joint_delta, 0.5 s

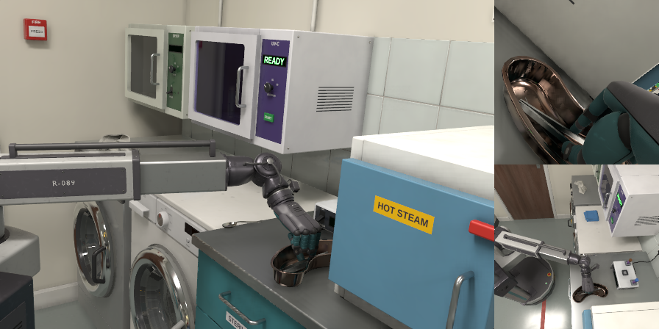R joints 67 92 175 -41 -72 68, 236 -720 882, -8 -11 -99, -61 -78 14, 0, tips 15 36 122, 16 61 122, 7 33 70, -7 29 64, -17 31 56. Torso joints 541. Camera -842 -735 1368, 96 15 -24, 17 -98 7

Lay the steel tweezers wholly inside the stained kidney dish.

R500506500501495496503t500494500i499506501m500500501r500500500l501500501
